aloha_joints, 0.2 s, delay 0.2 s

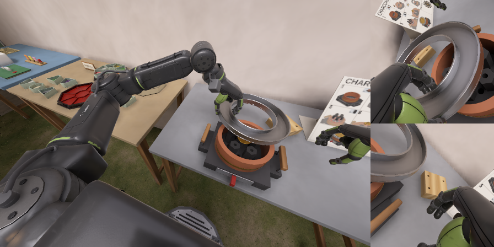R joints 113 79 -102 123 79 -64 35, 441 -303 174, 1 2 -100, 98 21 1, 49, tips 15 15 124, 24 78 125, 6 78 125, -10 40 66, -21 39 59. L joints 86 33 -70 100 88 -70 1, 480 21 189, 2 -1 -100, -41 91 -2, 42, tips 14 -18 124, 24 -75 126, 6 -75 126, -10 -43 55, -22 -42 51. Torso joints 397. Base. Head 23 48. Camera 96 29 514, 61 26 -75, 39 -92 0
[1.497, 0.568, -1.216, 1.751, 1.534, -1.229, 0.023, 0.43, 0.014, -0.018, 0.124, 0.024, -0.075, 0.126, 0.006, -0.075, 0.126, -0.010, -0.043, 0.055, -0.022, -0.042, 0.051, 1.968, 1.387, -1.778, 2.140, 1.386, -1.116, 0.606, 0.51, 0.015, 0.015, 0.124, 0.024, 0.078, 0.125, 0.006, 0.078, 0.125, -0.010, 0.040, 0.066, -0.021, 0.039, 0.059, 0.397, 0.000, 0.000, 0.000, 0.397, 0.839]

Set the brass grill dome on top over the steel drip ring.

[1.439, 0.635, -1.208, 1.945, 1.574, -1.194, -0.017, 0.28, 0.020, -0.064, 0.106, 0.021, -0.048, 0.117, 0.005, -0.049, 0.115, -0.010, -0.043, 0.055, -0.022, -0.042, 0.051, 1.969, 1.557, -1.802, 2.025, 1.362, -1.111, 0.493, 0.50, 0.015, 0.015, 0.124, 0.024, 0.078, 0.125, 0.006, 0.078, 0.125, -0.010, 0.041, 0.066, -0.021, 0.039, 0.059, 0.401, 0.000, 0.000, 0.000, 0.395, 0.839]
